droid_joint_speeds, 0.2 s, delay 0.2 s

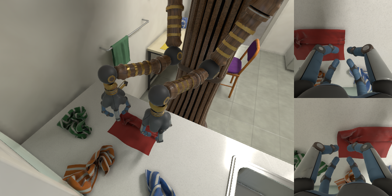R joints -53 27 65 94 -25 -105 -69, 643 -187 1010, 0 0 -100, 61 80 0, 44, tips 0 -32 179, 32 0 179, 0 32 179, -32 0 179. L joints -54 19 44 95 -14 -108 -30, 608 55 1009, 0 0 -100, -80 60 0, 44, tips 0 32 179, 32 0 179, 0 -32 179, -32 0 179. Torso joints 636. Camera 936 250 1701, -53 -40 -75, -61 79 0

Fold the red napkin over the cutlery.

[0.07, 0.12, 0.03, -0.15, -0.10, 0.10, -0.06, 0.70, 0.000, -0.034, 0.000, 0.038, 0.000, 0.000, 0.000, 0.036, 0.000, -0.036, 0.000, 0.000, 0.08, 0.08, -0.01, -0.14, -0.05, 0.07, -0.05, 0.69, 0.000, 0.037, 0.000, 0.040, 0.000, -0.001, 0.000, -0.037, 0.000, -0.040, -0.002, 0.001, -0.001]
